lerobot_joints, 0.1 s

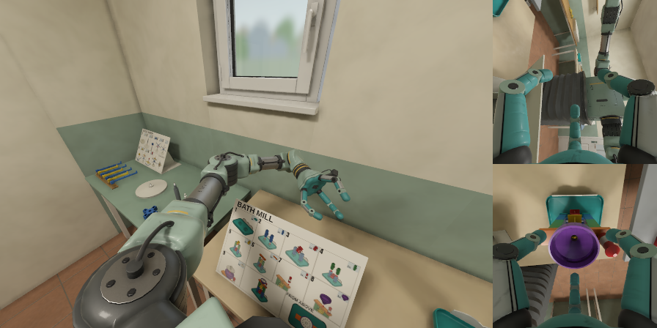R joints 103 27 -101 51 -115 113 -82, 646 -273 300, 0 0 -100, -36 -93 -1, 102, tips 0 -56 147, 52 30 147, -52 30 147. L joints 80 47 -85 69 -49 111 -114, 486 170 348, -41 -90 -12, 23 -23 95, 79, tips 0 47 146, 40 -23 146, -41 -24 147. Torso joints 406. Base. Head 50 30. Camera 86 70 686, 55 67 -50, 77 -64 0
{"right_j1.pos": 102.6, "right_j2.pos": 27.2, "right_j3.pos": -100.8, "right_j4.pos": 51.5, "right_j5.pos": -115.2, "right_j6.pos": 113.0, "right_j7.pos": -82.4, "right_grip.pos": 72, "right_thumb_x.pos": 0.0, "right_thumb_y.pos": -56.3, "right_thumb_z.pos": 146.7, "right_index_x.pos": 52.0, "right_index_y.pos": 30.3, "right_index_z.pos": 146.9, "right_middle_x.pos": -52.4, "right_middle_y.pos": 29.8, "right_middle_z.pos": 146.7, "left_j1.pos": 80.1, "left_j2.pos": 46.7, "left_j3.pos": -85.2, "left_j4.pos": 69.2, "left_j5.pos": -48.9, "left_j6.pos": 111.2, "left_j7.pos": -113.6, "left_grip.pos": 55, "left_thumb_x.pos": 0.0, "left_thumb_y.pos": 47.5, "left_thumb_z.pos": 146.5, "left_index_x.pos": 40.3, "left_index_y.pos": -23.4, "left_index_z.pos": 146.4, "left_middle_x.pos": -41.4, "left_middle_y.pos": -23.7, "left_middle_z.pos": 146.6, "t1.pos": 406.2, "forward.pos": 0.0, "left.pos": 0.0, "turn_left.pos": 0.0, "pan.pos": 50.1, "tilt.pos": 29.7}

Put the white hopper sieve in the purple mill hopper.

{"right_j1.pos": 104.7, "right_j2.pos": 26.1, "right_j3.pos": -101.9, "right_j4.pos": 49.0, "right_j5.pos": -114.9, "right_j6.pos": 115.4, "right_j7.pos": -85.2, "right_grip.pos": 72, "right_thumb_x.pos": 0.0, "right_thumb_y.pos": -56.7, "right_thumb_z.pos": 146.8, "right_index_x.pos": 52.4, "right_index_y.pos": 30.4, "right_index_z.pos": 146.8, "right_middle_x.pos": -52.0, "right_middle_y.pos": 29.7, "right_middle_z.pos": 146.7, "left_j1.pos": 88.0, "left_j2.pos": 49.4, "left_j3.pos": -93.1, "left_j4.pos": 64.4, "left_j5.pos": -58.9, "left_j6.pos": 119.2, "left_j7.pos": -109.2, "left_grip.pos": 42, "left_thumb_x.pos": 0.0, "left_thumb_y.pos": 36.5, "left_thumb_z.pos": 146.5, "left_index_x.pos": 30.3, "left_index_y.pos": -17.4, "left_index_z.pos": 146.4, "left_middle_x.pos": -31.4, "left_middle_y.pos": -17.7, "left_middle_z.pos": 146.6, "t1.pos": 406.3, "forward.pos": 0.0, "left.pos": 0.1, "turn_left.pos": 0.0, "pan.pos": 50.0, "tilt.pos": 29.7}
